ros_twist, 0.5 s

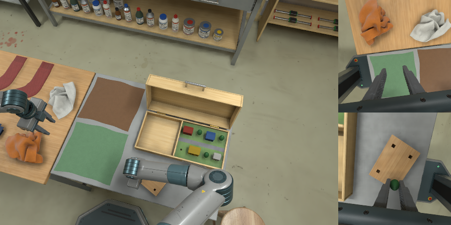R 405 -158 47, 0 0 -100, -100 0 0, 25. L 494 275 254, 0 0 -100, 100 1 0, 49. Base. Camera 268 -339 1265, 39 10 -92, 25 -97 0

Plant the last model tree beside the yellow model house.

right_twist: {linear: {x: 0.000, y: 0.001, z: 0.037}, angular: {x: 0.00, y: 0.00, z: 0.00}}
right_gripper: {position: 0.021}
left_twist: {linear: {x: 0.000, y: 0.000, z: 0.000}, angular: {x: 0.00, y: 0.00, z: 0.00}}
left_gripper: {position: 0.049}
cmd_vel: {linear: {x: 0.000, y: 0.000}, angular: {z: 0.000}}
